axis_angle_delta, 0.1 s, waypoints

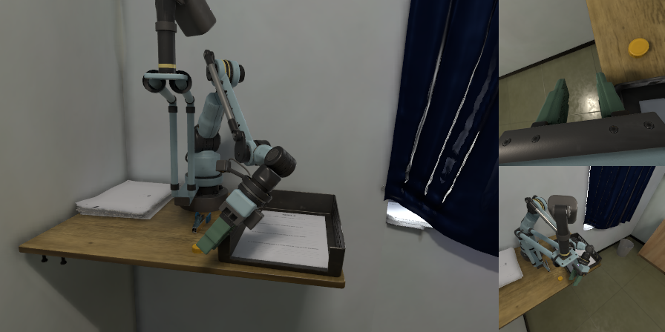R 67 -408 65, -63 -11 -77, 19 94 -29, 41. Camera 139 -1002 360, 1 97 -22, 100 0 3

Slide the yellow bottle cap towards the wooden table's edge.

position: 1.0 1.9 0.0; rotation: 0.44 -0.42 -0.79 0.1; gripper: 4.1
